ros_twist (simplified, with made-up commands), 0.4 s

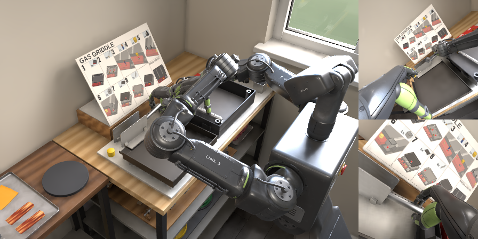R 718 -133 940, 24 -2 -97, 97 -2 24, 24, tips 14 27 124, 24 66 126, 6 67 125, -10 43 56, -22 42 51. L 427 18 1186, 0 0 -100, -100 0 0, 96, tips 15 12 123, 21 -106 124, 4 -106 125, -13 -107 122, -28 -104 102. Base. Camera -95 836 1929, 44 -63 -64, -80 -59 2

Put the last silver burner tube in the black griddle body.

right_twist: {linear: {x: 0.001, y: 0.012, z: 0.020}, angular: {x: -0.01, y: 0.01, z: 0.00}}
right_gripper: {position: 0.026}
right_thumb: {thumb_x: 0.002, thumb_y: -0.002, thumb_z: 0.002}
right_index: {index_x: 0.000, index_y: 0.000, index_z: -0.002}
right_middle: {middle_x: 0.000, middle_y: 0.003, middle_z: 0.000}
right_ring: {ring_x: 0.000, ring_y: -0.007, ring_z: 0.014}
right_little: {little_x: 0.001, little_y: -0.007, little_z: 0.018}
left_twist: {linear: {x: 0.000, y: 0.000, z: 0.000}, angular: {x: 0.00, y: 0.00, z: 0.00}}
left_gripper: {position: 0.096}
left_thumb: {thumb_x: 0.000, thumb_y: 0.000, thumb_z: 0.000}
left_index: {index_x: 0.000, index_y: 0.000, index_z: 0.000}
left_middle: {middle_x: 0.000, middle_y: 0.000, middle_z: 0.000}
left_ring: {ring_x: 0.000, ring_y: 0.000, ring_z: 0.000}
left_little: {little_x: 0.000, little_y: 0.000, little_z: 0.000}
cmd_vel: {linear: {x: 0.000, y: 0.000}, angular: {z: 0.000}}
